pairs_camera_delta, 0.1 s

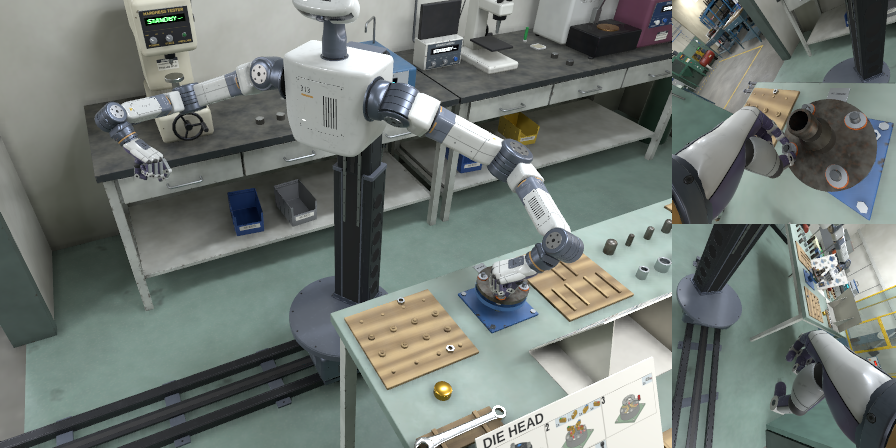R -564 -130 1624, -4 92 40, 98 11 -14, 22, tips 16 21 107, 17 72 108, 7 44 74, -10 40 66, -22 39 60. L 439 180 1396, 0 79 61, 97 15 -20, 4, tips 17 -33 124, 15 -61 125, 7 -44 65, -10 -42 58, -22 -41 53. Base. Camera 1906, -1 -79 -61

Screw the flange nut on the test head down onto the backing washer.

R: position x=+1 y=-1 z=+0 grip=+1 thumb thumb_x=+0 thumb_y=+0 thumb_z=+1 index index_x=+0 index_y=+1 index_z=+0 middle middle_x=+0 middle_y=+0 middle_z=+0 ring ring_x=+0 ring_y=+0 ring_z=+0 little little_x=+0 little_y=+0 little_z=+0 | L: position x=+1 y=+0 z=+1 rotation rx=+0.0 ry=-0.1 rz=-0.2 grip=-4 thumb thumb_x=+0 thumb_y=-4 thumb_z=-1 index index_x=+1 index_y=+4 index_z=-1 middle middle_x=+0 middle_y=+0 middle_z=+0 ring ring_x=+0 ring_y=+0 ring_z=+0 little little_x=+0 little_y=+0 little_z=+0 | base forward=+0 left=+0 turn_left=+0.0
